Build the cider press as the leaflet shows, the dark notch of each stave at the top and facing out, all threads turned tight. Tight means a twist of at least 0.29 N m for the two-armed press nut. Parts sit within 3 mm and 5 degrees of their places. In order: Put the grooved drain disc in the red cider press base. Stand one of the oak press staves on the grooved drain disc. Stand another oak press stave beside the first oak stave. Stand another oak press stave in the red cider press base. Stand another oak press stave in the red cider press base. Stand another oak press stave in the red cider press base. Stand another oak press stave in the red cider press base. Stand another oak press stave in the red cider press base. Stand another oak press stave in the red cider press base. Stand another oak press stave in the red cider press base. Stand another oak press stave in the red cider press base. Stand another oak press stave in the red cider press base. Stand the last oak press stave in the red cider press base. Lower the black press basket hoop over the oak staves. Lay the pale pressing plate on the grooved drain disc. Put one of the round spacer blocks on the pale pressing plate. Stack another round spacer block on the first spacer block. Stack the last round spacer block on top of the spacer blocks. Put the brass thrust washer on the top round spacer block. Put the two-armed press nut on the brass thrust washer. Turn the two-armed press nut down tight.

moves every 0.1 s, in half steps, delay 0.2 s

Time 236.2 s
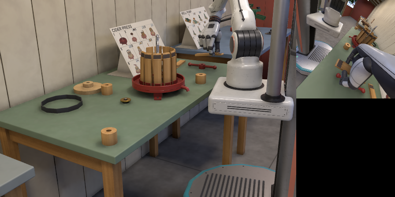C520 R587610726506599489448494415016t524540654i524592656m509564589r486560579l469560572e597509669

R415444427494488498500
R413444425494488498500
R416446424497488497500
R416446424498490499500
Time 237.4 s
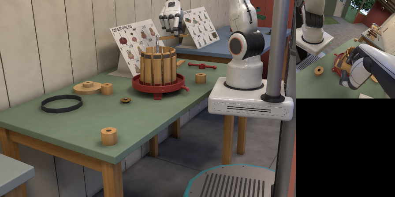C520 R532575679511599494471498404016t524540654i524592656m509564589r485561579l469560572e582488631

R427452414500496515500
R430458417499496516500
R436472425499496516500
R451492440498498514500
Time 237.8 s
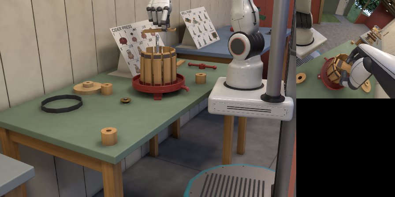C520 R515564661503600498476499403016t524540654i524592656m509564589r485561579l469560572e584486621

R471514463
R486520483496500505500
hold
hold
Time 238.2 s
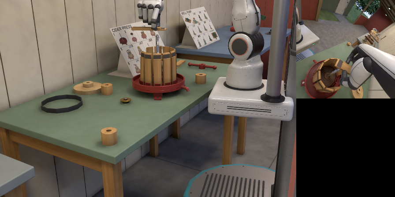C520 R504562649496600499478498402016t524540654i524592656m509564589r485561579l469560572e585485617

hold
hold
hold
hold
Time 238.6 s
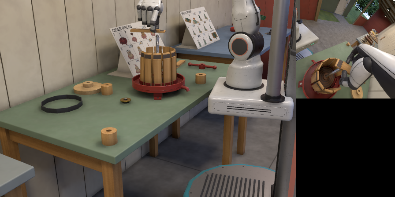C520 R503563648494600498478497402016t524540654i524592656m509564589r485561579l469560572e585485617

R502500501
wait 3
R500506500t501513495i502488495
R498516501t502511496i502489496
R498518501t501510496i501490496
R499514502501500502500i501491497
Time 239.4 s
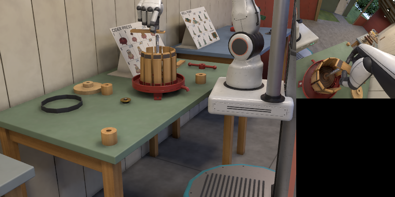C520 R503565649494600498478496402016t524540654i524592656m509564589r485561579l469560572e585485617

R500508500t501509497
hold
hold
Ri501492498
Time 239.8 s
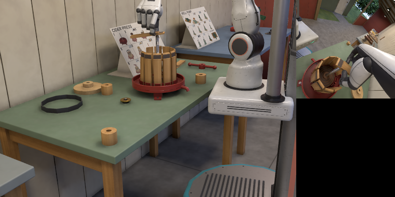C520 R502567649493600498478497403017t524540654i524592656m509564589r485561579l469560572e585485617

Rt500507498i501493498
Rt501505499i501495499
Rt500504499
Rt500503499i500496499
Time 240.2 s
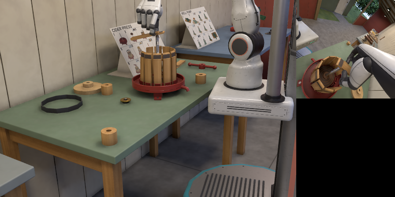C520 R502567649493600498478497403017t524540654i524592656m509564589r485561579l469560572e585485617

R502504501i500497499m500500501
R500506500t501503499m500499502r500500501l501499501
R500510500t501502500m500499503r500499502l501499502
R498512499i501498499m500499503r500499503
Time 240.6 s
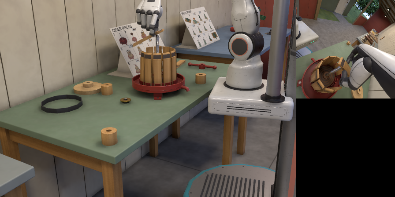C520 R502568649494600498478497402017t524539654i524592657m509564589r485561579l469560572e584485618

R500516500m500500503r500499503l501499502
R502520501i500498499m500500503l501499502
R502520501r500499502l501499502
R500518500m500499502
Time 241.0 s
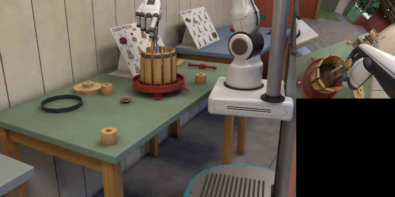C520 R501571649494600498478497402018t524539654i525592656m509563592r486560582l469559574e583485618

R502514499r500499501l500499501
R502508499r500500501
Rm500500501l501500501
Rr500500501l501500501
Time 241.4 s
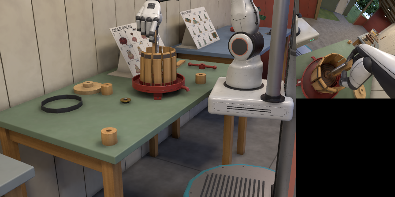C520 R502575649494600498478497402017t524539654i524592656m509562595r486559584l469557576e583486619

hold
R498500501t500504499m500500501
R482504503499500496500t501506498i501495498m500500499r500500499l500501499
R465508506500500492500t500506498i501494498m500501496r500501497l500501497
R449514510501498490500t500506498m500500496r500501496
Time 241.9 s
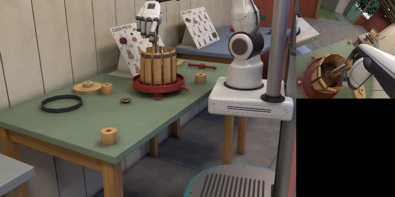C520 R502575649493600498478497402017t524539654i524592656m509562596r486559585l470557577e583486619

R439516509500496492500m500500496r500501496l500501497
R436518506500492494500m500501497r499501497l500501498
R440518499499488496500l500501498
R452522492500484494500
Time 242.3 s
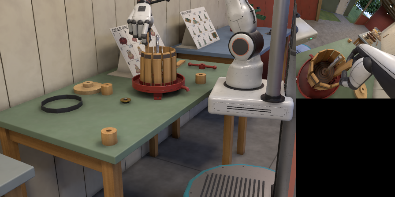C520 R491578651501600498479498402016t524540654i524592656m509563592r486560582l469558574e572490626

R468528489500482492500
R486532492500488492500
R499534496500494492500
R507530498500498494500
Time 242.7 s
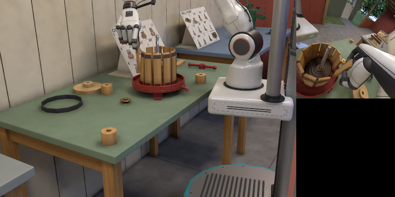C520 R481583650507600497491498400017t524540654i524592656m509564590r485560580l468559573e558497631

R509526498499500496500
R506514500
R504502499500500500500
hold
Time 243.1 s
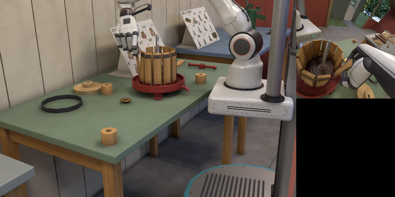C520 R481591650513599497493498400017t524540654i524592656m509564590r485560580l468559573e554500633

hold
hold
R502500501499502498500
R502502501
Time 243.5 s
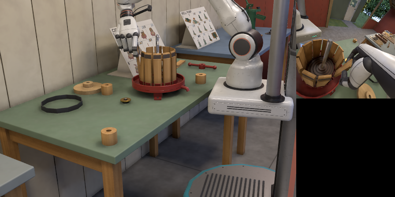C520 R482591650513599497493498400017t524540654i524592656m509564590r485560580l468559573e554500633

R500506500
R502508499
R502508499
R504508501
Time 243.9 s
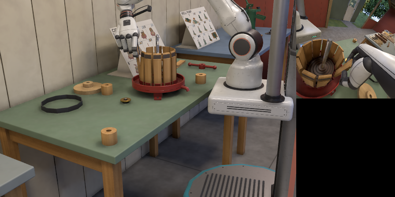C520 R482592650514599496493498400017t524540654i524592656m509564590r485560580l468559573e553500633

R504508499499500502500
R504508499499500504500
hold
hold
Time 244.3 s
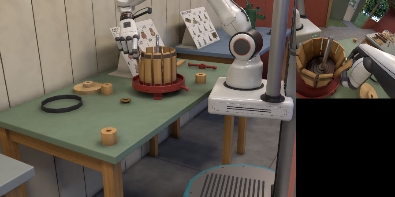C520 R482594650514599496493497400017t524540654i524592656m509564590r485560580l468559573e553501634

hold
R502500499t500503499i500497499
R502502499t500500499i500499500
R502502501t500499500i500501500
R502502501t500498500i500502500
